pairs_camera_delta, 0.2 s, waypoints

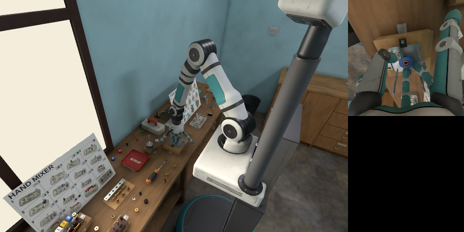R 14 160 1274, -2 80 60, 5 -60 80, 33, tips 0 -24 147, 106 -34 136, 15 20 147, -15 20 147, -111 -36 131. Base. Camera 958, 2 -80 -60

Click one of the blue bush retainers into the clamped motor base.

position x=+0 y=+0 z=+0 grip=+2 thumb thumb_x=+0 thumb_y=-1 thumb_z=+0 index index_x=+2 index_y=+0 index_z=-1 middle middle_x=+0 middle_y=+1 middle_z=+0 ring ring_x=+0 ring_y=+1 ring_z=+0 little little_x=+0 little_y=+0 little_z=+0 | base forward=+0 left=+0 turn_left=+0.0
